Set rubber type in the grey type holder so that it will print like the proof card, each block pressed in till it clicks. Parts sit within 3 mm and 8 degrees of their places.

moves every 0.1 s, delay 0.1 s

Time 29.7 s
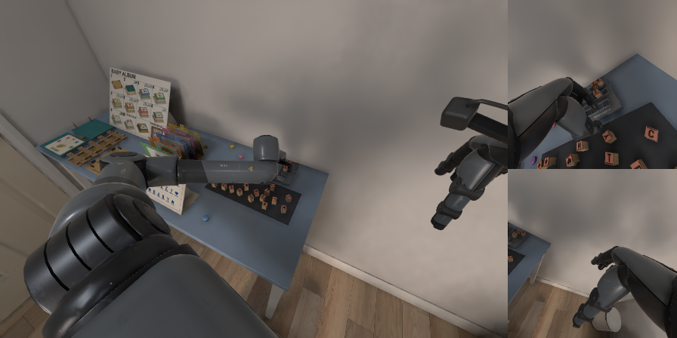C546 R573560298500600500565500576096t517487622i529606623m506607625r482607621e616526213 L522636380501600500477501403011t517473623i525435625m506456574r487460567e428585330

L491504488499471502500
L493507491500481502500
L494508492500491502500
L496507494
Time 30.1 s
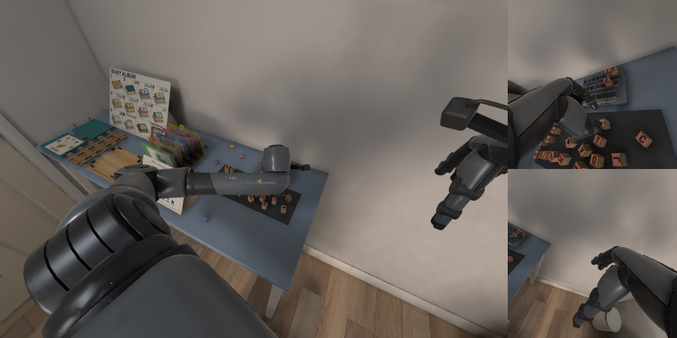C546 R573560298500600500565500576096t517487622i529606623m506607625r482607621e616526213 L519638376500600500507500400011t517473623i525435625m506456574r487460567e431591328

L498504498
Le499497502
hold
hold
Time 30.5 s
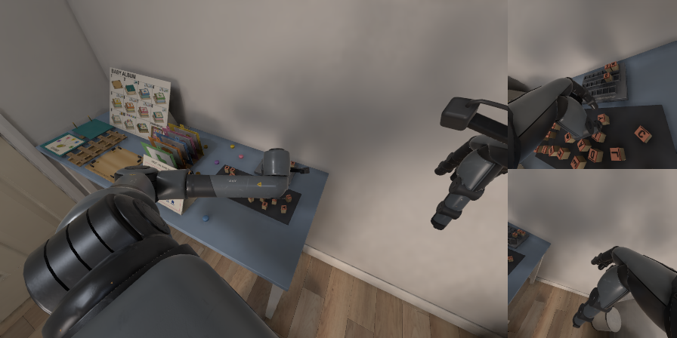C546 R573560298500600500565500576096t517487622i529606623m506607625r482607621e616525213 L518639376500600500507500400011t517473623i525435625m506456574r487460567e431591328

hold
L499505500
L499511500
L499513499
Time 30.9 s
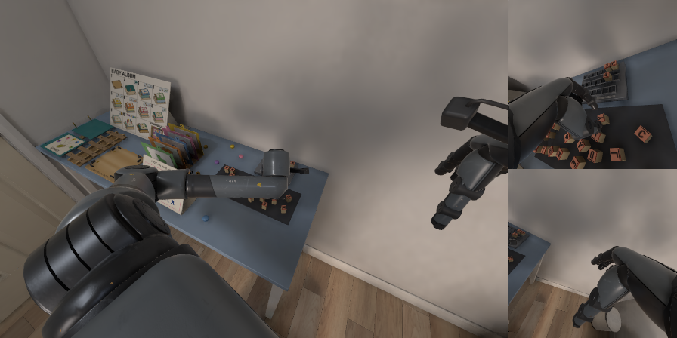C546 R573560298500600500565500576096t517487622i529606623m506607625r482607621e616525213 L518642376500600500507500400011t517473623i525435625m506456574r487460567e431591328

L499512499t500498500i500502500
L500509500t500496500i500504500
L500505500
Lt500496500i500504500
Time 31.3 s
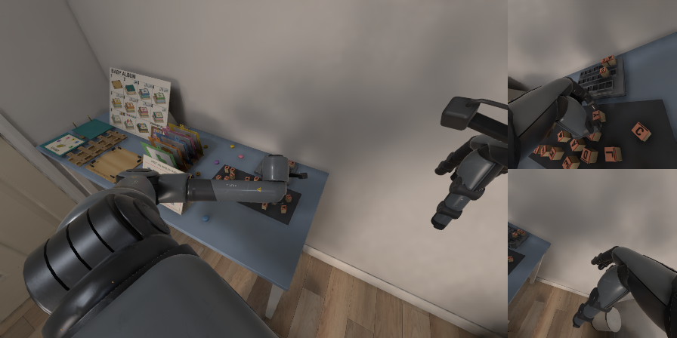C546 R573560298500600500565500576096t517487622i529606623m506607625r482607621e616525213 L518646376500600500507500400006t517470623i525438625m506456574r487460567e432593327

Lt500501500i500501500
L500499500t501493498i500508497m500500499r500500499
L500498500t502482494i499518493m500500497r500500497
L500491500t503475490i498523489
L500483500t503476490i498523489m500500497r500500497
